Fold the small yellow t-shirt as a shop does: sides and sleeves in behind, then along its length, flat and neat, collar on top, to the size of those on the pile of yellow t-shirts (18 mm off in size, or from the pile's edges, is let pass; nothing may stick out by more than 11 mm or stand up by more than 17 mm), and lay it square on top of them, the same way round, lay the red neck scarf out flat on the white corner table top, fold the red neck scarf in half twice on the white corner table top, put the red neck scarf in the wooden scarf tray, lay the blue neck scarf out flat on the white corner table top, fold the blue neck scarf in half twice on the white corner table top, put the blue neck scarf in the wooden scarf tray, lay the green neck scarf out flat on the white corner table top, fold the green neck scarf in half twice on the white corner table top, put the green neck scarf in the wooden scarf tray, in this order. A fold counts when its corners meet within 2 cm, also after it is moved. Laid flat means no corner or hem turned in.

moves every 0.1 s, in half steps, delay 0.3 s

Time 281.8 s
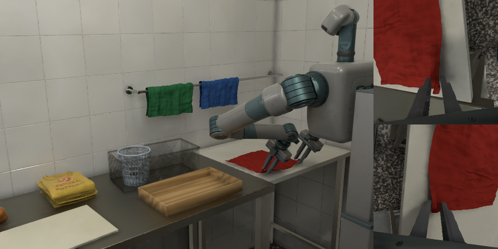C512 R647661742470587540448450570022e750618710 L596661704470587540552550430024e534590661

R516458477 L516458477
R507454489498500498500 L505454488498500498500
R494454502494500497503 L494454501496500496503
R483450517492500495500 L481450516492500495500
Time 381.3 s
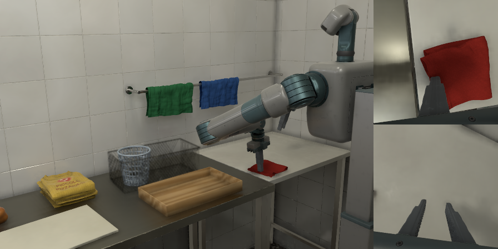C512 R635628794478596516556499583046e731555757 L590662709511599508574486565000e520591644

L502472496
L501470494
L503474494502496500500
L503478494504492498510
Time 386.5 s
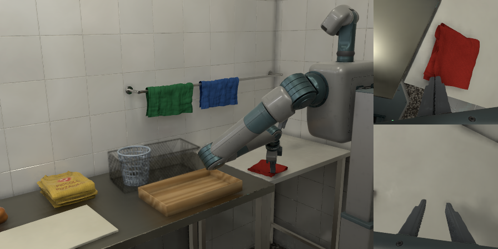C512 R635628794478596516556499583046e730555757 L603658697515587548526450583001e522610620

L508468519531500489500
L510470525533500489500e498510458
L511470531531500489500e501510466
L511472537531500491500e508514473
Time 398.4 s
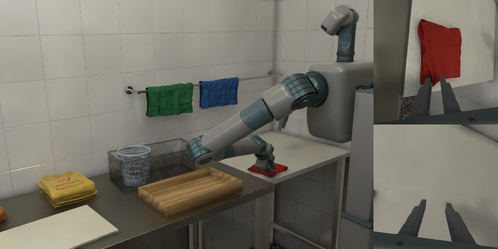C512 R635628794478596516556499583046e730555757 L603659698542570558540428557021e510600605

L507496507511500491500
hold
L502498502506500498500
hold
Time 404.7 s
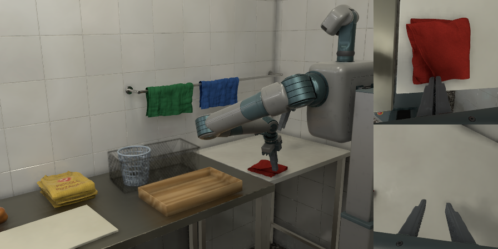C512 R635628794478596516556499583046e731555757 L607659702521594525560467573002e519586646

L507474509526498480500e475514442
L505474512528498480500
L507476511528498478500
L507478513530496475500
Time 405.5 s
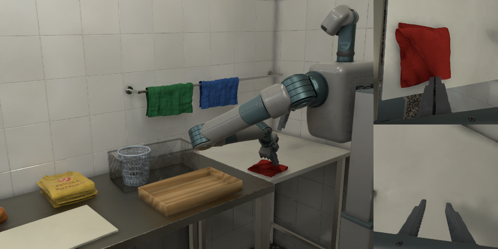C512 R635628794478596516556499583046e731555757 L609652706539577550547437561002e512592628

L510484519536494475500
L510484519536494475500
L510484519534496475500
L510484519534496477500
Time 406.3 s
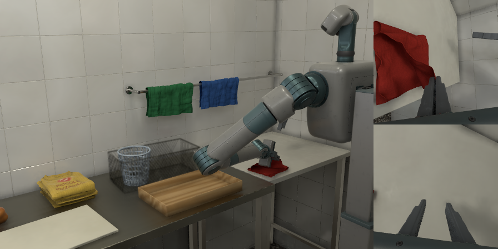C512 R635628793478596516556499583046e730555757 L612647713552541575524409533002e517609603

L505492512519496486500
hold
hold
hold
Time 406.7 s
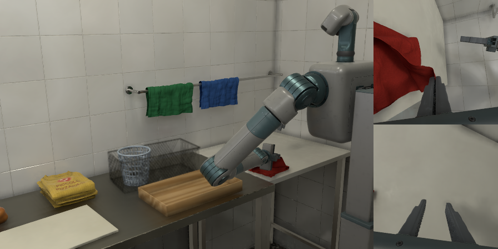C512 R635628794478596516556499583046e730555757 L613645716554527580515404522002e524618596

hold
hold
L504498502
L508496505502500500500
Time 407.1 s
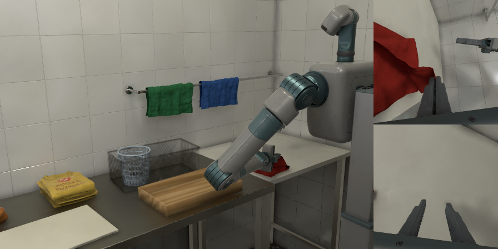C512 R635628794478596516556499583046e730555757 L614645717554521582511402517002e528621593

L515494509
L517492511502500498500
L517492511502500498500
L515492509
L506496501500500500500
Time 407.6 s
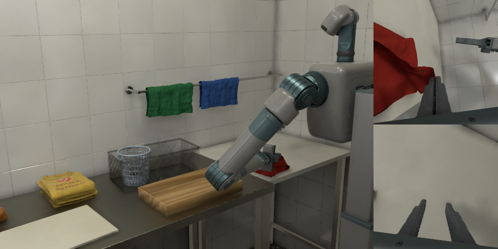C512 R635628794478596516556499583046e730555757 L615645718554520582511402517002e528622594

L497498492498502502500
L491500483494502504500e469472511
L486502477493504507500e461464511
L484504473489504507500
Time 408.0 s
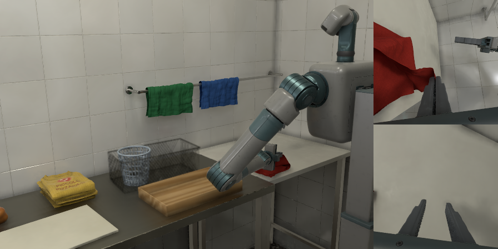C512 R635628794478596516556499583046e730555757 L617644720554520582511402517002e530623596

L482504471489506509500
L479506470487506509500
L477508468487506509500
L477510466485504509500
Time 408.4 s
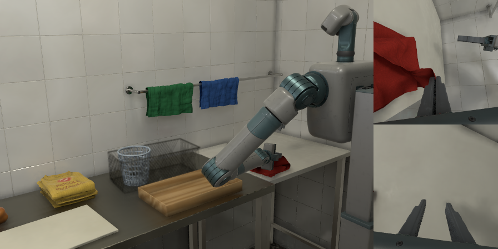C512 R635628794478596516556499583046e730555757 L615644716555525580514403521002e525619597

L475512464485506511500
L475514464485506511500
L475518464485508511500
L475520466485508511500
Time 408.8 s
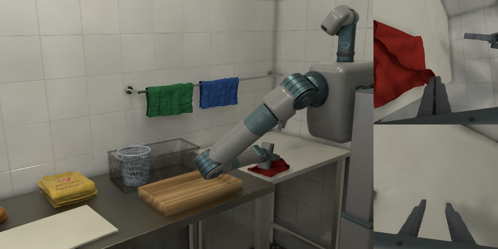C512 R635628794478596516556499583046e730555757 L612646712555533576519406527002e518612598

L477524466487508511500
L477526468487506511500
L479528470487506511500
L482526471489506509500
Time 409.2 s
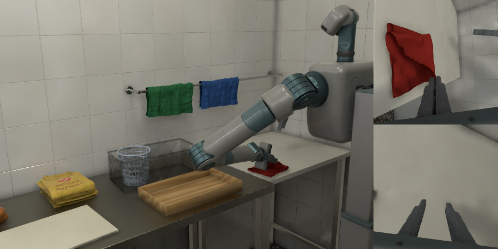C512 R634628794478596516556499583046e730555757 L607649706556544571527410534002e512603599

L482524475489506509500
L484522477491506507500
L487518483493504507500e485470517
L491512487e489478515
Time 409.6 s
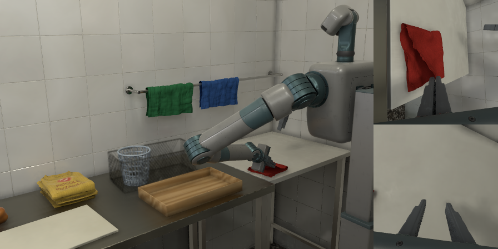C512 R634628793478596516556499583046e730555757 L604654702555551566533414539002e508597601

Le493486511
hold
hold
hold
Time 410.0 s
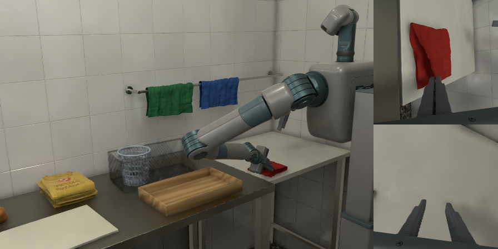C512 R634628794478596516556499583046e730555757 L602657699555555562537417542002e505593602

hold
L502500498
L504500498
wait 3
L500502500
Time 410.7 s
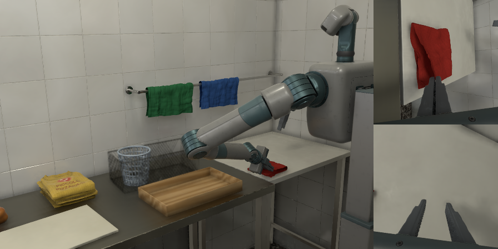C512 R634628794478596516556499583046e730555757 L602657699555556562537417542002e505592603

L498504500
L498508500
L498506500500500500512
L500500502
L502494504
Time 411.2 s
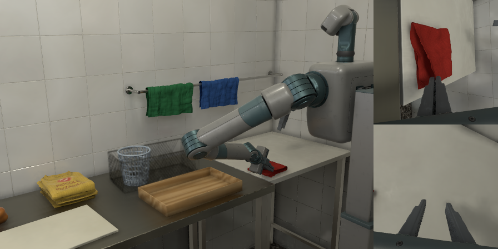C512 R634628793478596516556499583046e730555757 L602657699555556562537417542002e505593603

L504492502
hold
L499496494
L497496490
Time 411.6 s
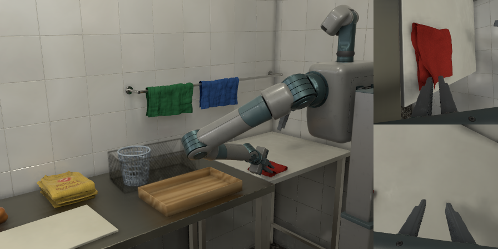C512 R634628793478596516556499583046e730555757 L602658700555556562537417542014e505593603

L493496487
L493494483
L488492479
L484490477500500500503
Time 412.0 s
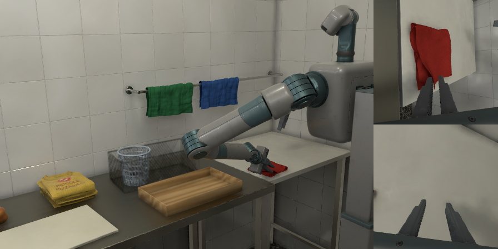C512 R634628794478596516556499583046e730555757 L602657700555556562537417542014e505593603

L476488476
L470486474498502502500
L461482469493506507500
L455476466487510513504
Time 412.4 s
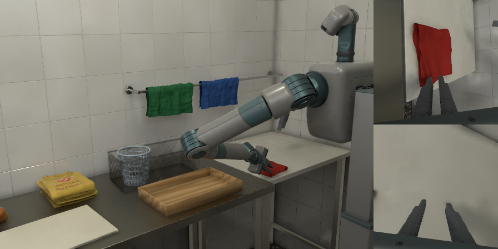C512 R634628793478596516556499583046e730555757 L600656698555556562537417542014e504591600

L453470472483512515500
L458468479482512520504
L465468493480510522500e474378578
L470470503478510524503e486380594
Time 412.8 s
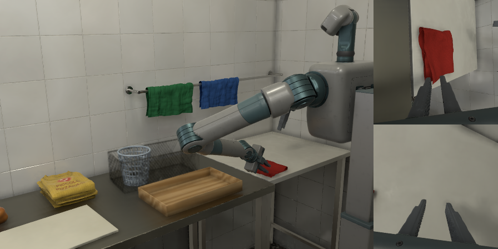C512 R634628793478596516557499583046e730555757 L595654693555558560539418543021e500582599

L473470512476508524500e496386601
L473474516478508522500e504392596
L475478518482506520500
L479480516485504515500
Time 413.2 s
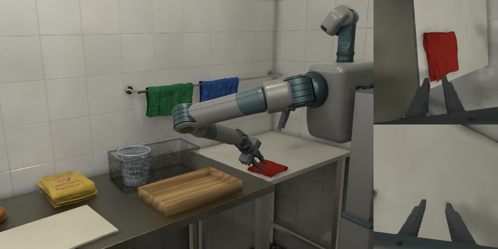C512 R634628793478596516557499582046e730555757 L588649691551570549551429549028e495564608

L487486509489502511500
L492492503495502506503
hold
L500498498
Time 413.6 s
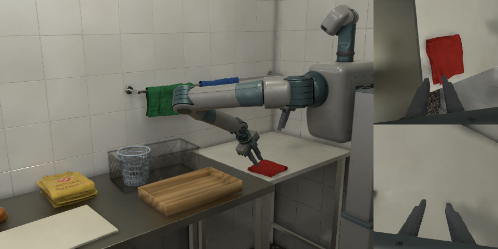C512 R634629794478596516556499583046e730555757 L584645694544581540560441554028e496549621

L500498498500500500500
hold
hold
L502498498
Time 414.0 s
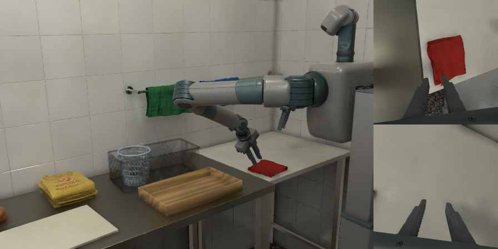C512 R634628793478596516556499583046e731555757 L583644695542583537562444555031e496546624

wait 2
L500500504498500502496
L501500512494500504491
L500502522493500507500
L499502530489500509494e521480556
L499504534487500511500e526476566
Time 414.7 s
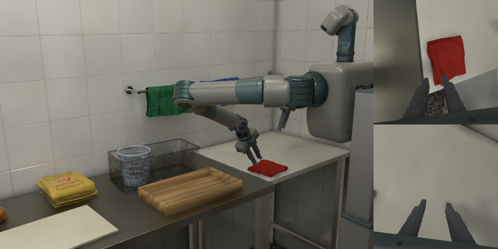C512 R634628794478596516557499583046e731555757 L583644695542583537562444555031e497546624

L499502538487500513494
L499504538485498515500
L497504540483498515490e538478575
L497506540483498515500
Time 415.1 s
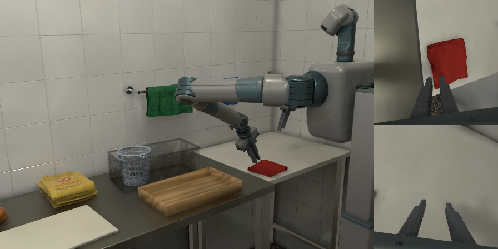C512 R634628794478596516557499583046e731555757 L582645700538587532564450558016e499543632

L498506542483500515500
L498510542483500517500
L498514544484500519500
L498522542486500519500
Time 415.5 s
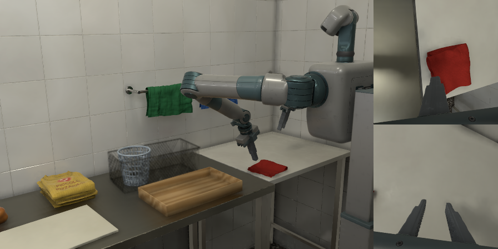C512 R635628794478596516557499583046e731555757 L582646706531592524568461562000e505539644

L497528540488500519500
L496534528489500515500
L497538514493500511500
L496540504e522526526
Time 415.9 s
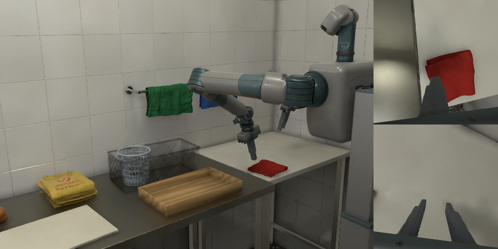C512 R635628794478596516556499583046e731555757 L582648714522596516571474565000e513536656

L498540498
L500538498500500502500
L500534498e504540504
L498522500e498538496
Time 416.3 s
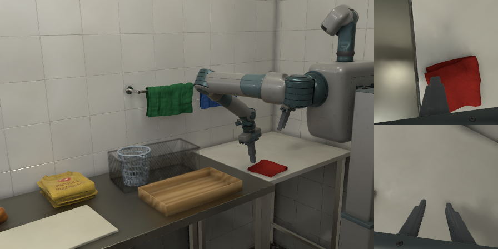C512 R635628794478596516556499583046e731555757 L581654718515598510573482566000e519539663

L496510502e491536489
L492502505
L492500505
L491498507
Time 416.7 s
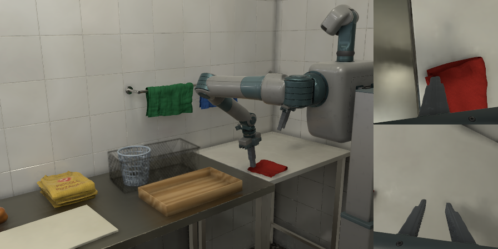C512 R635629794478596516556499583046e731555757 L581660718514599510573483566000e520544664

L491496509
L491496509
L493496507
hold
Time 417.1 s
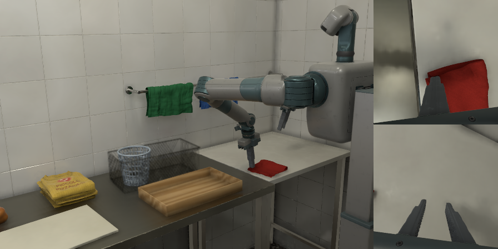C512 R635628794478596516556499583046e731555757 L580661719514598510573483566000e519547663

hold
hold
hold
hold
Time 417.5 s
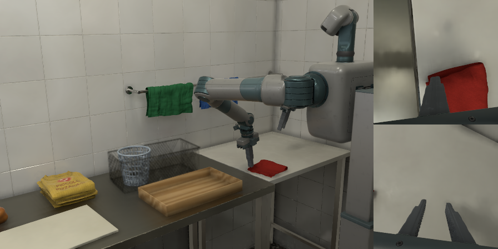C512 R635628794478596516557499582046e731555757 L579660721514598510573483566000e519547663

hold
L498498496
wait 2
L498500498
L498504500
L496506500
L496506502
L494506502
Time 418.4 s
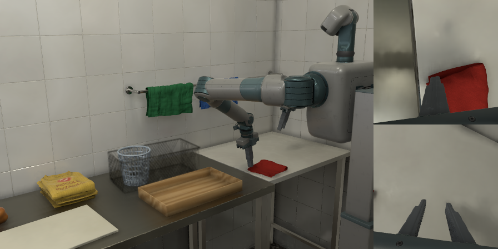C512 R635628794478596516556499583046e731555757 L578660721514598510573483566000e519547663

L494506502
L494504502
L496502502
L496500500
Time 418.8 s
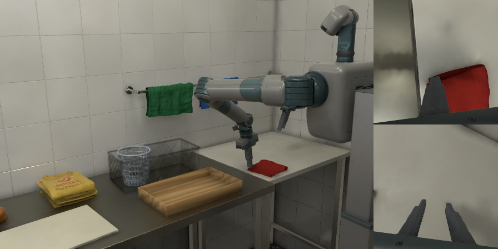C512 R635628794478596516556499583046e731555757 L578661722514598510573483566000e519548663

hold
hold
hold
L502492496
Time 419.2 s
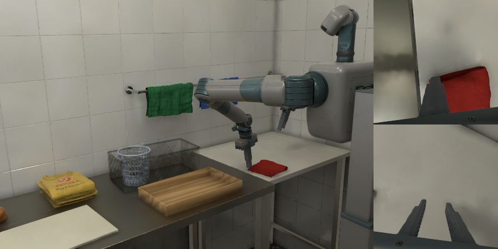C512 R635628794478596516556499583046e731555757 L577662722514598510573483566000e519548663

L501484494
L503472492
L503466492
L505462490e496474496
L505462490e496472496
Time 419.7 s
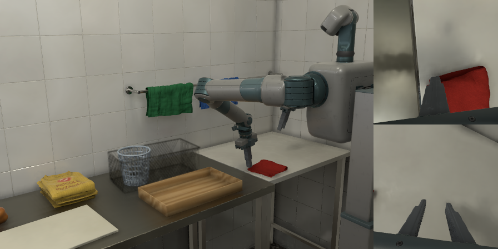C512 R635628794478596516556499583046e731555757 L577661722514598510573483566000e519548663

Re492498503 L505464490e498474498
L505472490
L503480492
hold
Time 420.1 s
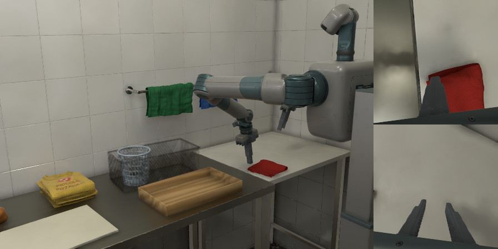C512 R635628794478596516557499583046e731555757 L578656721514598511573483566000e518544662

hold
hold
hold
Le496518494
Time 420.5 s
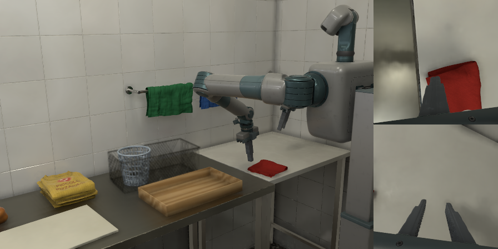C512 R635628794478596516556499583046e731555757 L578652721514598510573483566000e518541662

Le489544485
Le482570473
Le481586467
L498498498e483594463
Le489596465
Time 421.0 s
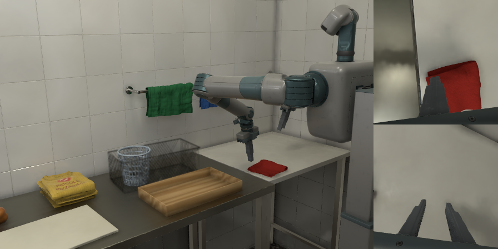C512 R635628794478596516556499583046e731555757 L579652721514599510573483566000e517543661

Le493594464
Le499594466
Le505594467
Le511594469
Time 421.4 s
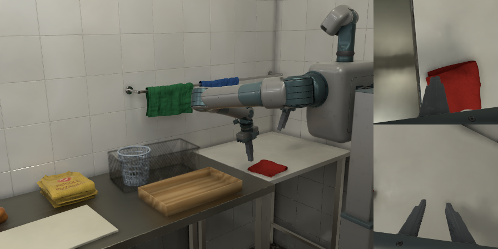C512 R635628794478596516556499583046e731555757 L578652721514598510573483566000e514556655

Le516592471
L498500498e520588474
L498500496e516566481
Le511540489
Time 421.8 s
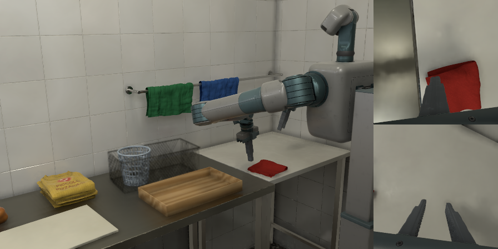C512 R635628794478596516557499583046e731555757 L579652721514598510573483566000e514571650

hold
hold
hold
R499498490500496500500 L501496494502504502500
